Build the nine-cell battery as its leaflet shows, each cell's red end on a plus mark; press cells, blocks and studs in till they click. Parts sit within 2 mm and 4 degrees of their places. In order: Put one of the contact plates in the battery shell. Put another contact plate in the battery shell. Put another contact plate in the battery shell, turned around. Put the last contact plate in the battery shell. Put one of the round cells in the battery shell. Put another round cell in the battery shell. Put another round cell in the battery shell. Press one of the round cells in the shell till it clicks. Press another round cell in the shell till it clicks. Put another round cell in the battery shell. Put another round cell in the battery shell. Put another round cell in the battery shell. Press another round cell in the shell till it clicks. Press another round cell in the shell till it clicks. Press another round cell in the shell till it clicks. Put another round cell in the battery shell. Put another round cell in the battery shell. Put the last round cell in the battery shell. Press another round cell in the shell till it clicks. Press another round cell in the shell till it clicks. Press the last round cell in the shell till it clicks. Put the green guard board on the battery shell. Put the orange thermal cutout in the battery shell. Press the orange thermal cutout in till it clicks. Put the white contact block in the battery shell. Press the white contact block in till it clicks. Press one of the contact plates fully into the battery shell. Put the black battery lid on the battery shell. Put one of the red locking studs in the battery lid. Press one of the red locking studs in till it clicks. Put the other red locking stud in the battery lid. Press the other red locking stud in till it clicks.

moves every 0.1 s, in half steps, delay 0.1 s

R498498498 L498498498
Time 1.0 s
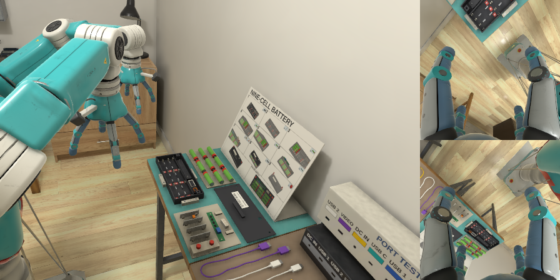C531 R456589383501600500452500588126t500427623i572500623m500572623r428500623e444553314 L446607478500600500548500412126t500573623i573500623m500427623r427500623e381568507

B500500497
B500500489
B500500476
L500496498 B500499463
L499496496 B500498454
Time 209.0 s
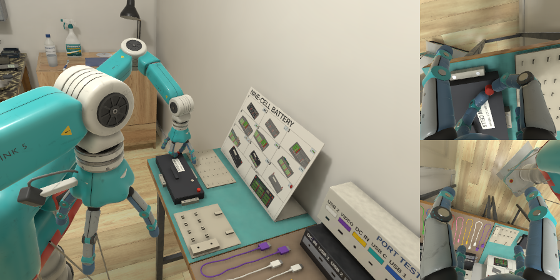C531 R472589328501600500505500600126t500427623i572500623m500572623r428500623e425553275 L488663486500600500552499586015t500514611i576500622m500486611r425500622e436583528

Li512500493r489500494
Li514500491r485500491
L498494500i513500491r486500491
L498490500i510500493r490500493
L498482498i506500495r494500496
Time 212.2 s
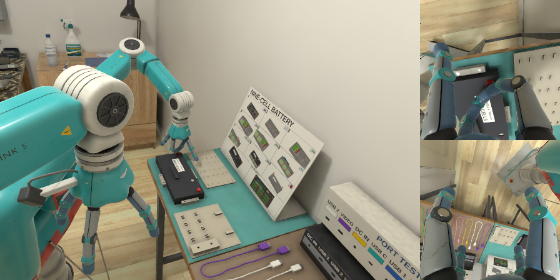C531 R472589328501600500505500600126t500427623i572500623m500572623r428500623e425553275 L487660486500600500552500586000t500504610i581500620m500496610r415500618e434583529

L498444498t500523501i510500493m500478501r490500492
L495430495t500525503i514500489m500472503
L488428490t500520503i510500492
L480432482t500508501i506500495m500488502r494500495
L474438473r495500495
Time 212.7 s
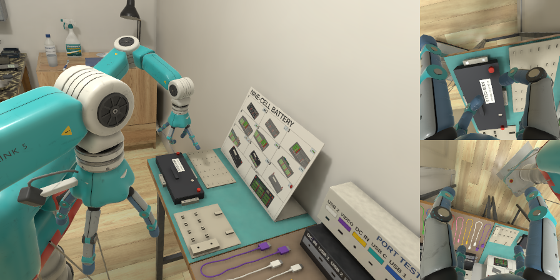C531 R472589328501600500505500600126t500427623i572500623m500572623r428500623e425553275 L486644484501600500552500586044t500529611i594500610m500472611r408500612e430581530

L468440468m500499500r497500497
L466444467r497500497
L466446468r498500498
L472454473t500499500m500501500r498500498
L477464478
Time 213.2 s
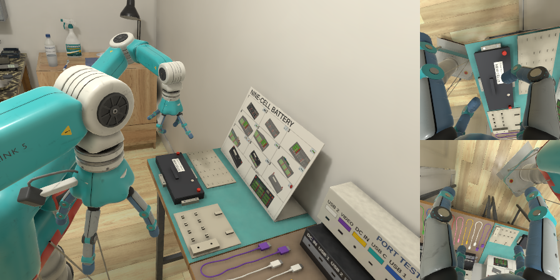C531 R472589328501600500505500600126t500427623i572500623m500572623r428500623e425553275 L477629476501600500552500586047t500530611i596500609m500470611r407500611e428578529

L487478487
Lr498500498
Lr498500498
Lr498500498
L498498500r498500498
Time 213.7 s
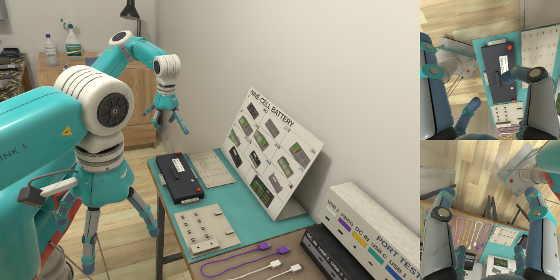C531 R472589328501600500505500600126t500427623i572500623m500572623r428500623e425553275 L475625474500600500552500585045t500529611i596500609m500471611r408500612e428577529

hold
hold
hold
hold
hold
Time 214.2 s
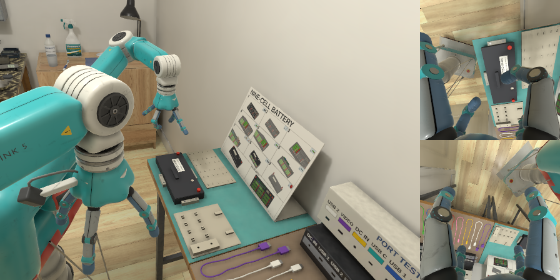C531 R472589328501600500505500600126t500427623i572500623m500572623r428500623e425553275 L475625474500600500552500585045t500529611i596500609m500471611r410500614e428577529

hold
hold
hold
hold
hold
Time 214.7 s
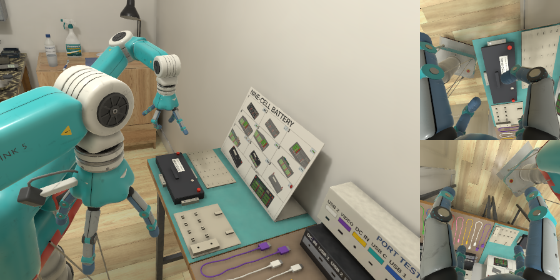C531 R472589328501600500505500600126t500427623i572500623m500572623r428500623e425553275 L475625474500600500552500585045t500529611i596500609m500471611r410500614e428577529

done
